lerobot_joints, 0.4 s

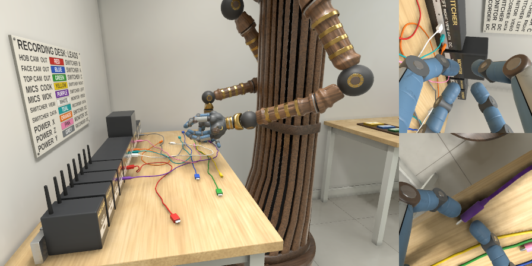R joints 9 -40 5 118 3 -78 -14, 210 -300 2, 0 0 -100, 100 1 0, 24, tips 0 -22 163, 144 0 159, 0 22 163, -146 0 158. L joints -55 -36 5 107 -112 -21 -15, 435 -1 177, 85 -51 -16, 46 56 69, 30, tips 0 25 179, 25 0 179, 0 -25 179, -25 0 179. Torso joints 599. Base. Camera 764 1042 436, -33 -91 -25, -94 35 -3
{"right_j1.pos": 9.3, "right_j2.pos": -40.3, "right_j3.pos": 5.0, "right_j4.pos": 118.4, "right_j5.pos": 3.0, "right_j6.pos": -78.1, "right_j7.pos": -14.1, "right_grip.pos": 12, "right_thumb_x.pos": 0.0, "right_thumb_y.pos": -21.5, "right_thumb_z.pos": 163.1, "right_index_x.pos": 144.1, "right_index_y.pos": -0.4, "right_index_z.pos": 159.3, "right_middle_x.pos": 0.0, "right_middle_y.pos": 21.9, "right_middle_z.pos": 162.6, "right_ring_x.pos": -146.0, "right_ring_y.pos": 0.4, "right_ring_z.pos": 157.5, "left_j1.pos": -54.9, "left_j2.pos": -36.0, "left_j3.pos": 4.9, "left_j4.pos": 107.5, "left_j5.pos": -111.6, "left_j6.pos": -20.8, "left_j7.pos": -15.0, "left_grip.pos": 15, "left_thumb_x.pos": 0.0, "left_thumb_y.pos": 25.3, "left_thumb_z.pos": 179.4, "left_index_x.pos": 24.9, "left_index_y.pos": -0.2, "left_index_z.pos": 178.8, "left_middle_x.pos": 0.1, "left_middle_y.pos": -24.6, "left_middle_z.pos": 178.8, "left_ring_x.pos": -24.6, "left_ring_y.pos": 0.1, "left_ring_z.pos": 178.8, "t1.pos": 599.1, "forward.pos": 0.0, "left.pos": 0.0, "turn_left.pos": 0.0}

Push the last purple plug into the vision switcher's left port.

{"right_j1.pos": 9.2, "right_j2.pos": -40.2, "right_j3.pos": 5.0, "right_j4.pos": 117.9, "right_j5.pos": 3.1, "right_j6.pos": -77.6, "right_j7.pos": -14.1, "right_grip.pos": 9, "right_thumb_x.pos": 0.0, "right_thumb_y.pos": -16.8, "right_thumb_z.pos": 163.3, "right_index_x.pos": 146.2, "right_index_y.pos": -0.7, "right_index_z.pos": 157.3, "right_middle_x.pos": 0.0, "right_middle_y.pos": 17.7, "right_middle_z.pos": 163.3, "right_ring_x.pos": -145.7, "right_ring_y.pos": 0.7, "right_ring_z.pos": 157.3, "left_j1.pos": -55.0, "left_j2.pos": -36.0, "left_j3.pos": 4.9, "left_j4.pos": 107.5, "left_j5.pos": -111.6, "left_j6.pos": -20.8, "left_j7.pos": -15.0, "left_grip.pos": 15, "left_thumb_x.pos": 0.0, "left_thumb_y.pos": 25.2, "left_thumb_z.pos": 179.3, "left_index_x.pos": 24.8, "left_index_y.pos": -0.2, "left_index_z.pos": 179.4, "left_middle_x.pos": 0.1, "left_middle_y.pos": -24.5, "left_middle_z.pos": 179.2, "left_ring_x.pos": -24.8, "left_ring_y.pos": 0.1, "left_ring_z.pos": 179.2, "t1.pos": 599.0, "forward.pos": 0.0, "left.pos": 0.0, "turn_left.pos": 0.0}
